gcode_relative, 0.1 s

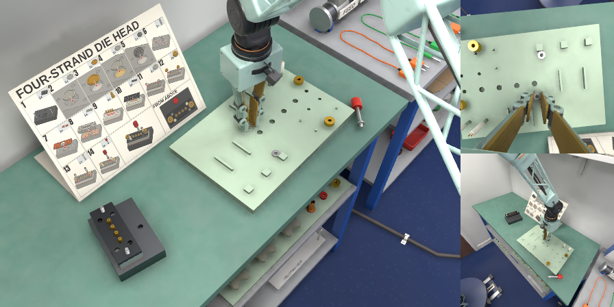R 865 -295 43, 0 -1 -100, 22 98 -1, 19. Camera 294 377 1041, 42 -44 -79, -72 -69 0

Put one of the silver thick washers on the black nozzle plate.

G91 G1 X0.2 Y3.0 Z8.5 A0.0 B0.0 C0.0 S0.5
